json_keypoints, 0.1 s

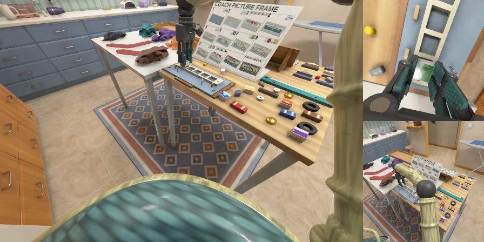R 737 269 881, 0 0 -100, -91 42 0, 32. Base. Camera 110 30 1135, 62 25 -74, 38 -92 0
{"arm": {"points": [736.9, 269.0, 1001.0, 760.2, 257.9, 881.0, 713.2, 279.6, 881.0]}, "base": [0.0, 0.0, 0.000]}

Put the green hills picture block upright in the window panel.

{"arm": {"points": [738.0, 268.6, 999.2, 747.0, 264.1, 879.2, 728.6, 272.6, 879.2]}}
